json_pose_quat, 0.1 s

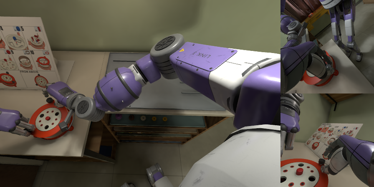R 511 151 75, 44 52 -74, 81 14 58, 31, tips 15 24 124, 24 70 126, 7 70 125, -10 40 66. L 436 268 64, -1 -1 -100, 57 82 -2, 10, tips 23 -34 123, 24 -59 125, 5 -59 125, -10 -43 56. Base. Head -29 60. Camera 129 -33 535, 44 -25 -86, -49 -87 0
{"right": {"position": [0.511, 0.151, 0.075], "rotation": [0.027, 0.546, 0.755, 0.362], "gripper": 0.031, "thumb": [0.015, 0.024, 0.124], "index": [0.024, 0.070, 0.126], "middle": [0.007, 0.070, 0.125], "ring": [-0.010, 0.040, 0.066]}, "left": {"position": [0.436, 0.268, 0.064], "rotation": [0.002, -0.300, -0.954, 0.008], "gripper": 0.010, "thumb": [0.023, -0.034, 0.123], "index": [0.024, -0.059, 0.125], "middle": [0.005, -0.059, 0.125], "ring": [-0.010, -0.043, 0.056]}, "base": [0.000, 0.000, 0.000], "head": [-0.510, 1.041]}

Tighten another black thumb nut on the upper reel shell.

{"right": {"position": [0.511, 0.150, 0.070], "rotation": [0.027, 0.547, 0.755, 0.360], "gripper": 0.041, "thumb": [0.012, 0.014, 0.125], "index": [0.024, 0.069, 0.126]}, "left": {"position": [0.437, 0.268, 0.064], "rotation": [0.003, -0.345, -0.939, 0.008], "gripper": 0.000, "thumb": [0.012, -0.060, 0.112], "index": [0.021, -0.046, 0.120], "middle": [0.005, -0.047, 0.119]}, "head": [-0.511, 1.040]}
